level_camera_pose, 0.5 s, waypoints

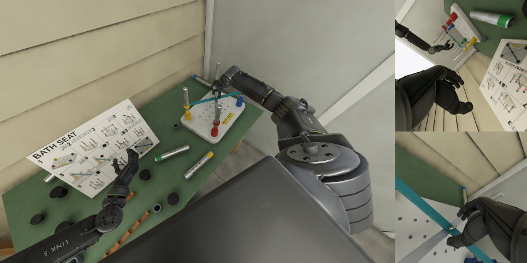R 115 520 636, 4 100 5, -34 -3 94, 46, tips 14 5 105, 20 64 106, 5 64 105, -9 34 55, -18 33 49. L -287 475 208, -60 -4 80, -80 -2 -60, 42, tips 13 -12 104, 18 -67 105, 4 -67 105, -10 -67 102, -23 -68 92. Base. Camera 712, 0 82 57, 100 0 0
R529630409504600505466497594046t500500500i500500500m500500500r500500500l500500500 L428619302440496580420498440042t500500500i500500500m500500500r500500500l500500500 B500500500

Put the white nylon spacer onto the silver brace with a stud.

R529626409504600505466497594037t499510500i500500499r500500499l501500501 L428619302440496580420498440043
